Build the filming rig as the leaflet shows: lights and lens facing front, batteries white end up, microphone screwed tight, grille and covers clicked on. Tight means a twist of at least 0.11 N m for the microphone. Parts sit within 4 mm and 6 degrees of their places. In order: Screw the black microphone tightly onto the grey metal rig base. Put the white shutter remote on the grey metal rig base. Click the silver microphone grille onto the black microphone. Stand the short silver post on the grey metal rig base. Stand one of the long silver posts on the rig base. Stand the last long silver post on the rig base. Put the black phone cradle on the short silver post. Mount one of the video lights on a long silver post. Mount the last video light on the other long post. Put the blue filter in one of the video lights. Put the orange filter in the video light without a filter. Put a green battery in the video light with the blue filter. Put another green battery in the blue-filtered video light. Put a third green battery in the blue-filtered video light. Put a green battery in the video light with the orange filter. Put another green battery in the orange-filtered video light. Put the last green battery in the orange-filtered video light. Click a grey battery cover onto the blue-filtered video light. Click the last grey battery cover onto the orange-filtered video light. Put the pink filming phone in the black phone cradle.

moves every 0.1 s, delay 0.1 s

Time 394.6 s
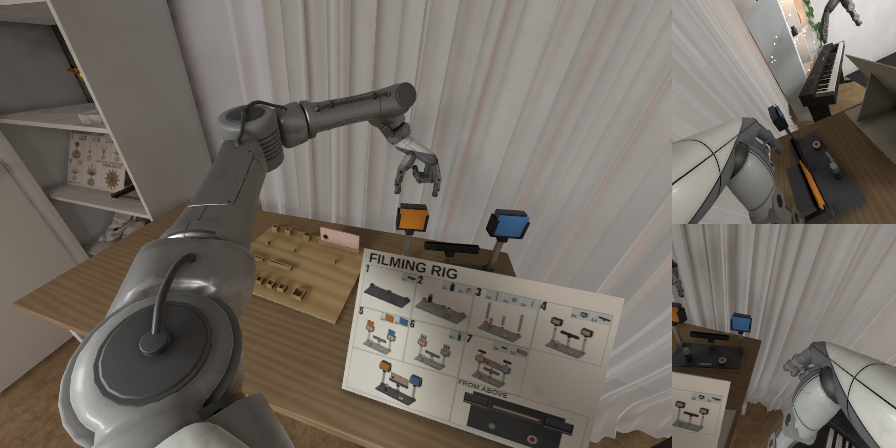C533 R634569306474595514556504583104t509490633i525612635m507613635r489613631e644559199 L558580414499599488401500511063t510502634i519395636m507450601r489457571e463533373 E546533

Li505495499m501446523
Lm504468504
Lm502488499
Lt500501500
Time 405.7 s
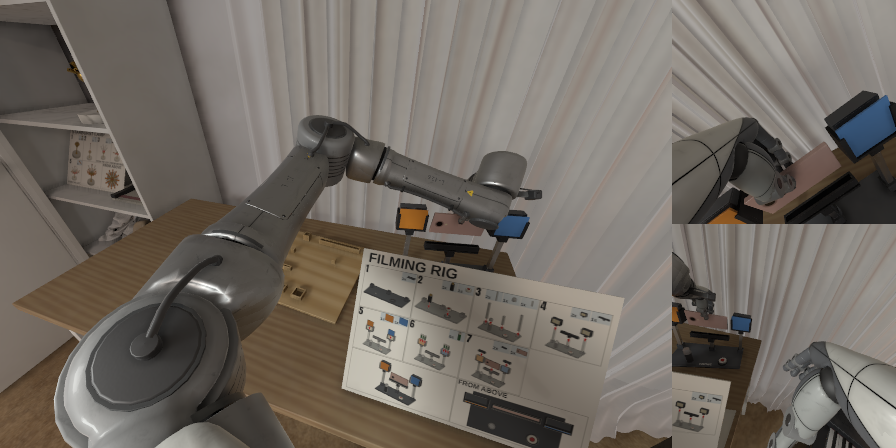C533 R634569306474596514556504583104t509490633i525612635m507613635r489613631e644559199 L589599406501598519486519403003t517460634i526441636m506441635r489453560e495540370 E546533

L499510498t500481492
L499503498t500481492
Lt500481493
Lt500481493
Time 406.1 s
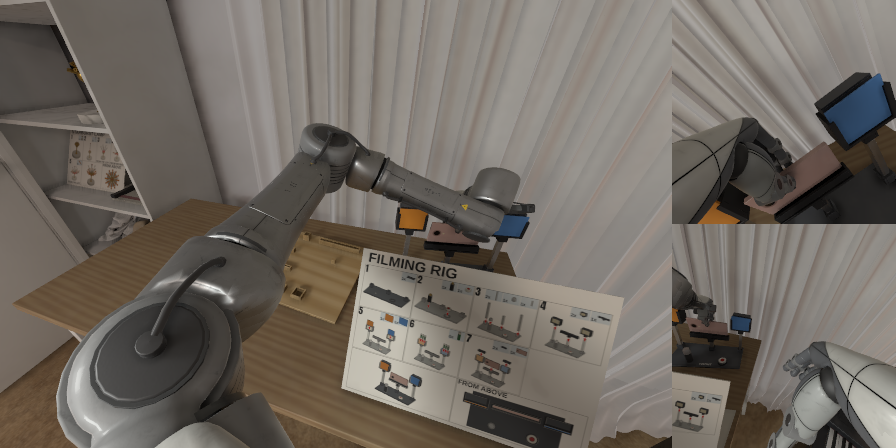C533 R634569306474596514556504583104t509490633i525612635m507613635r489613631e644559199 L589603406501598519486519403003t517460634i526441636m506441635r489453560e495542370 E546533

Lt500481493
Lt499480492
L500500498502501500500t499480492
L500502497503501500500t499480492
L500503497t499480493
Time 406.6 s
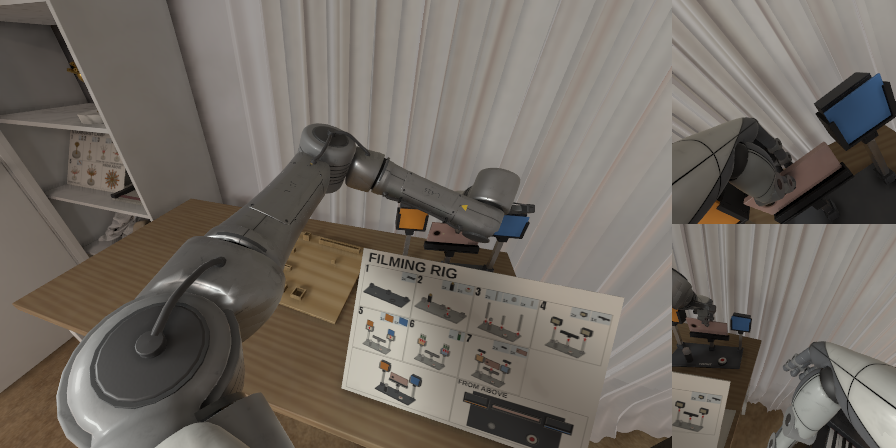C533 R634569306474595514556504583104t509490633i525612635m507613635r489613631e644559200 L589604406501598521485520403003t517460634i526441636m506441635r489453560e495542370 E546533

Lt499481493
L501500498t499480493
L502500498t499480492
L500500498500501499500t499480492
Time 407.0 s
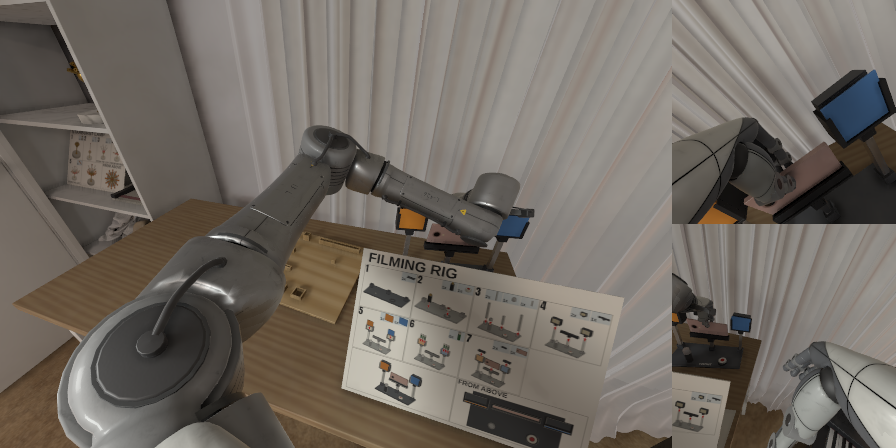C533 R634569306474595514556504583104t509490633i525612635m507613635r489613631e644559200 L589605405501598521485521403003t517460634i526441636m506441635r489453560e496543370 E546533

L498500498500501498500t499480492
L497499497500500498500t499481492
L498499496t499481493m500509495
L500500498498500500500t499481493
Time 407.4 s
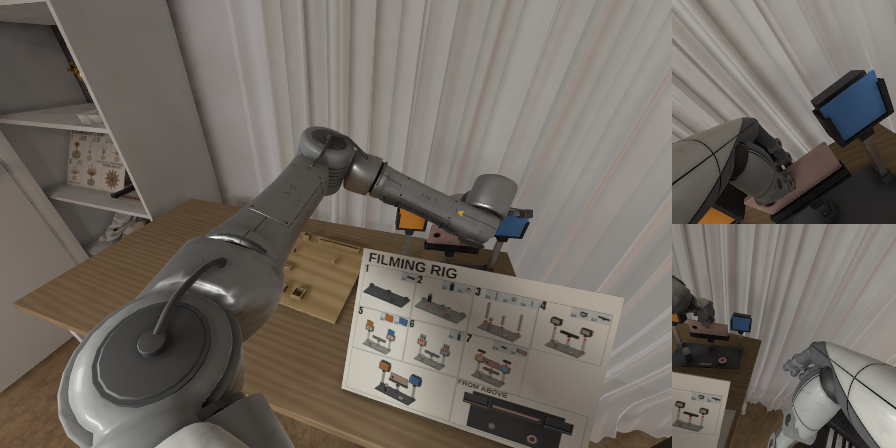C533 R634569306474595514556504583104t509490633i525612635m507613635r489613631e644559199 L589605405503598521485521404003t517460634i526441636m506441635r489453560e494543371 E546533

L500501501496500500500t499481493
L500501503494500501500t499480493
L500500504493500501500t499480493
L501501504493500501500t499480493
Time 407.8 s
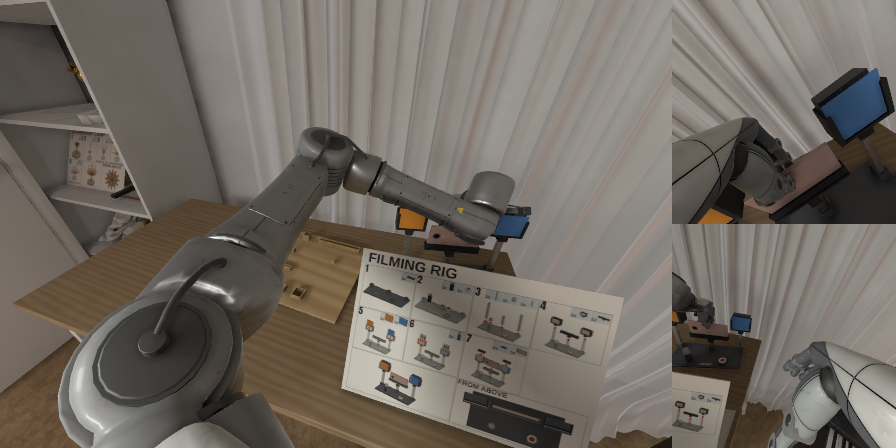C533 R634569306474595514556504583104t509490633i525612635m507613635r489613631e644559199 L589606406502599515485515402003t517460634i526441636m507441635r489453560e494543371 E546533

L501502504494500501500t499480493
L500503502495500501500t499480492
L500503500t499480492
L500504499t499480492
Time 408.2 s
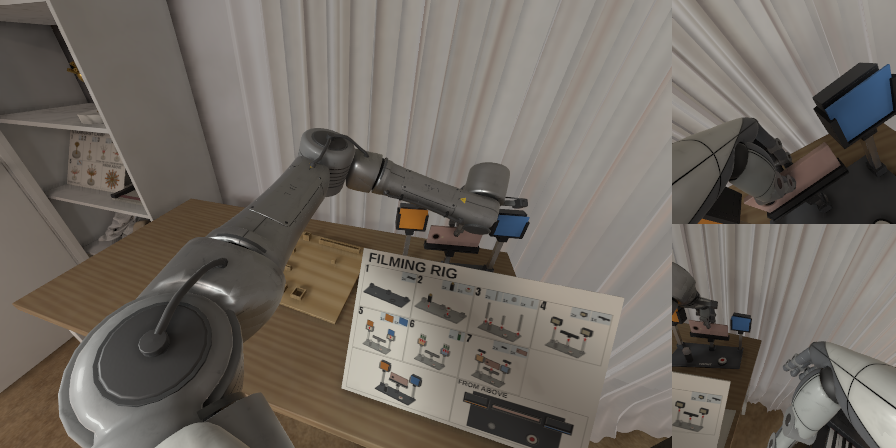C533 R634569306474595514556504583104t509490633i525612635m507613635r489613631e644559199 L589608408501600506485506401003t517460634i526441636m507441635r489453560e495544371 E546533

Lt499481492
Lt499481492
L499499498t499481493
Lt499481493
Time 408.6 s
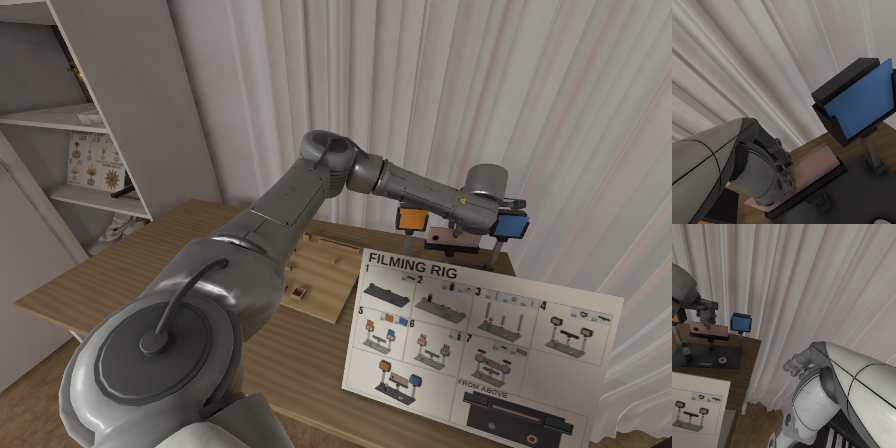C533 R634569306474595514556504583104t509490633i525612635m507613635r489613631e644559200 L589609408501600506485506401003t517460634i526441636m507441635r489453560e495544371 E546533

Lt499481493
Lt499480493
Lt499480493
L499500497t499480493
Lt499481493
Lt499481493
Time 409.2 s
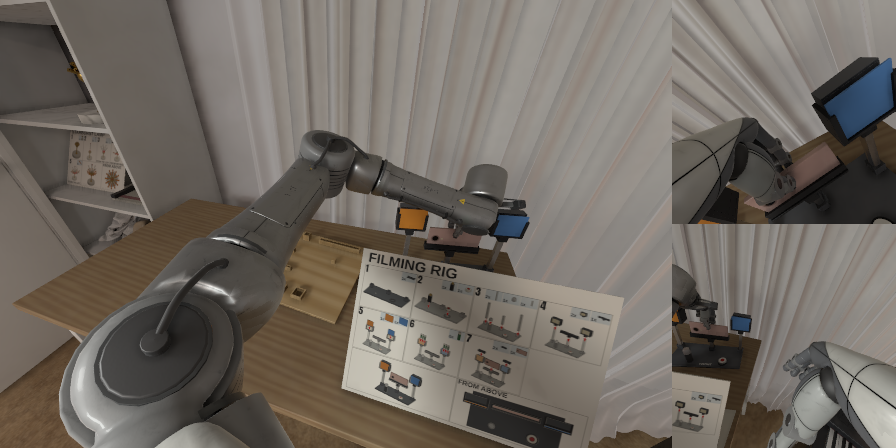C533 R634569306474595514556504583104t509490633i525612635m507613635r489613631e644559200 L589609408501600506485506401003t517460634i526441636m507441635r489453560e495545371 E546533

L500500499t499481493
Lt499481493
Lt499489497i499506498m499505498
L500499498t500499500i500501500m500501500
L499498498t500501500i500499500m500499500
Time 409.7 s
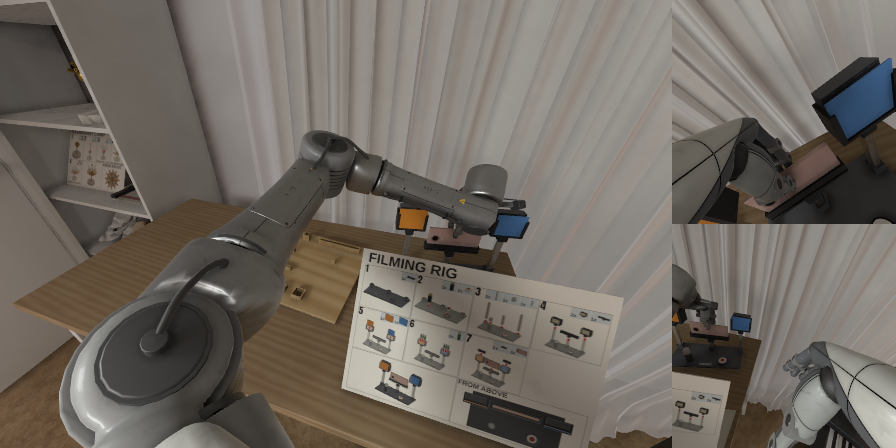C533 R634569306474595514556504583104t509490633i525612635m507613635r489613631e644559200 L589609408501600506485506401004t517461634i526441636m507441636r489453560e495545371 E546533

L499497498
L500493498t500500499i500499499m500499499
L500486498t500500499i500499500
L500477497t499504500i500495500m500496500e503489497
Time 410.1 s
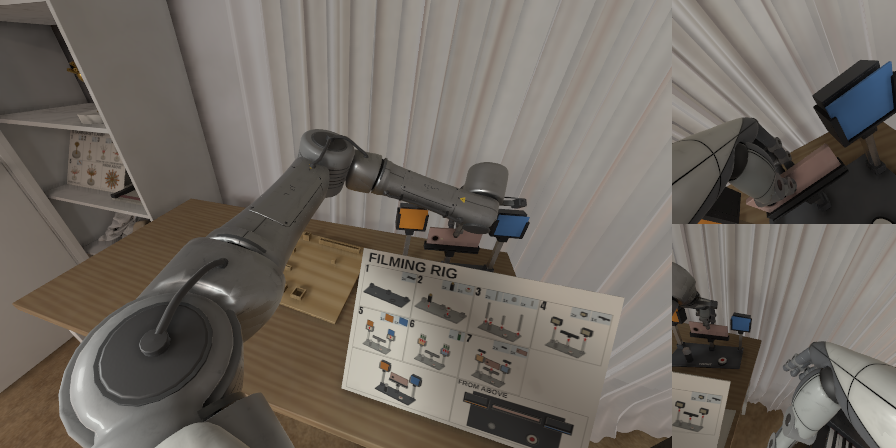C533 R634569306474595514556504583104t509490633i525612635m507613635r489613631e644559200 L589606408501600506485506401007t516462634i526439635m507439635r489453560e495543371 E546533

L499467495t499508500i499491500m500492500r500502505
L498460489t499508500i500490500m500490500r500503507
L496458478t499504500r500503507
L496462469r500501505
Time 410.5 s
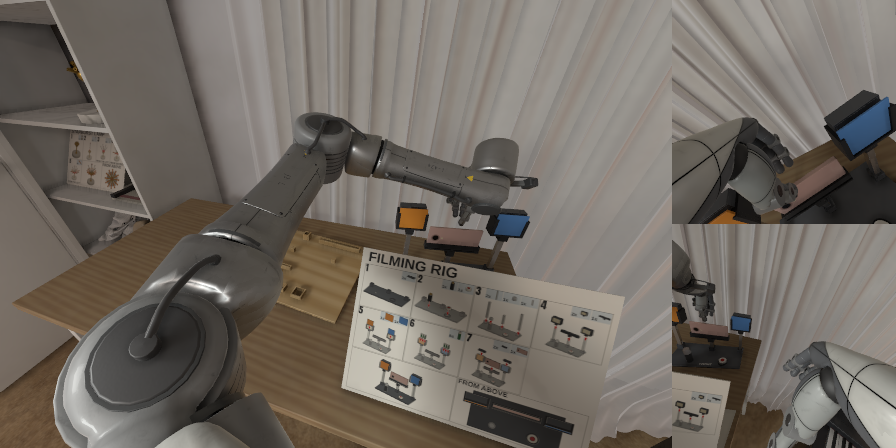C533 R634568306474595514556504583104t509490633i525612635m507613635r489613631e644559200 L589591403501600506485506401025t515470634i526429636m507429635r489456567e493534370 E546533

L496468466r500500504
L496477469e501488497
L497484477e503490497
L498491485
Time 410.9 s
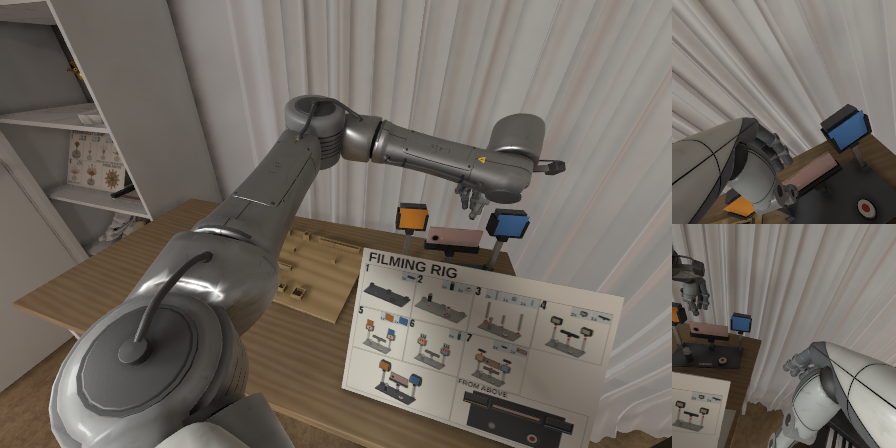C533 R634569306474595514556504583104t509490633i525612635m507613635r489613631e644559200 L587581392502600507485507401026t515470634i526428636m507428635r489456571e491528369 E546533

Lm499500500
L500499497
hold
hold
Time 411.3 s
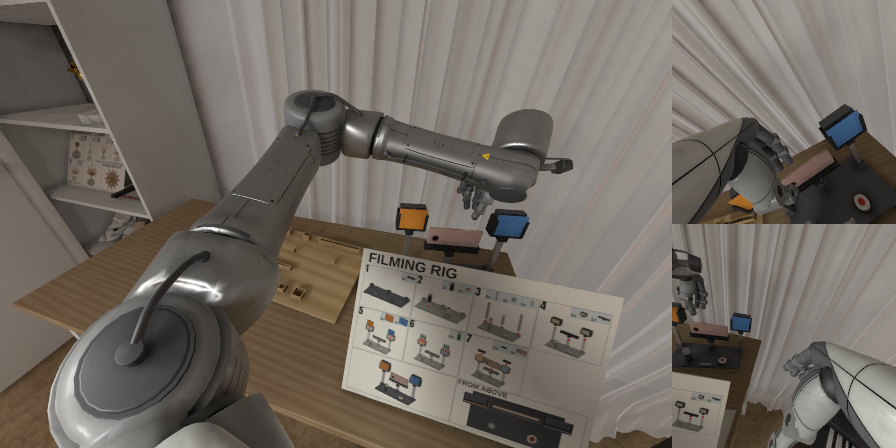C533 R634569306474595514556504583104t509490633i525612635m507613635r489613631e644559200 L587580390501600506485506401026t515470634i526428636m506428635r489456571e492527368 E546533

hold
hold
hold
hold
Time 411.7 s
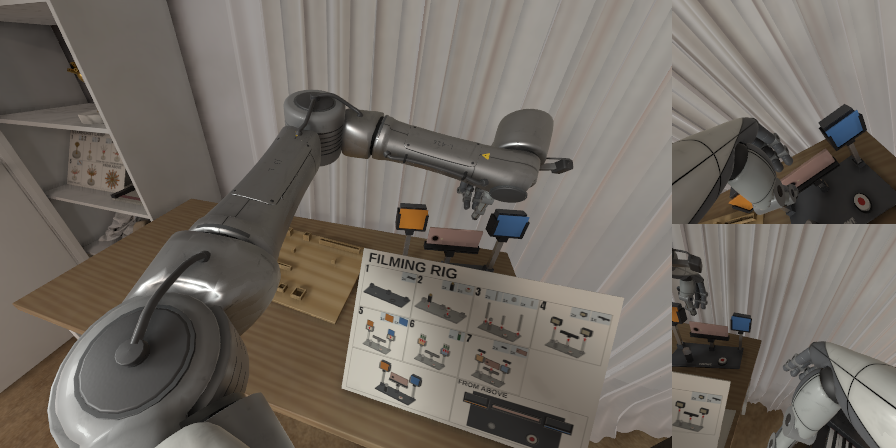C533 R634569306474595514556504583104t509490633i525612635m507613635r489613631e644559200 L587580390501600506485506401026t515470634i526428636m506428635r489456571e492527368 E546533

hold
hold
hold
hold
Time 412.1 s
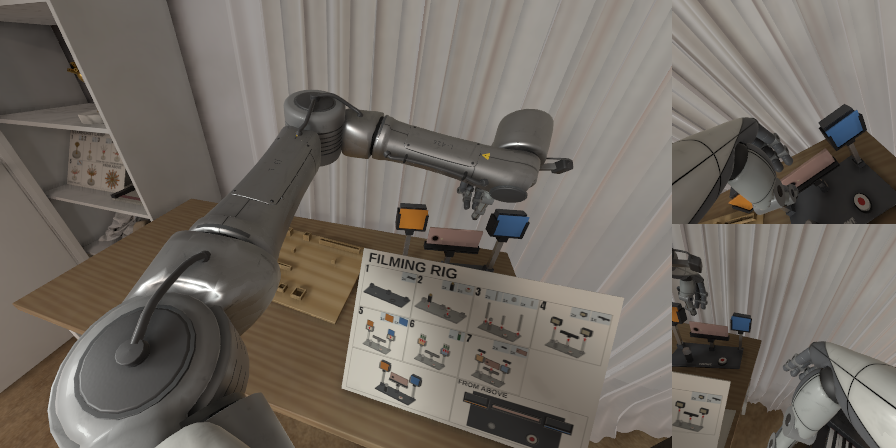C533 R634569306474595514556504583104t509490633i525612635m507613635r489613631e644559200 L587580390501600506485506401026t515470634i526428636m506428635r489456571e492527368 E546533

done
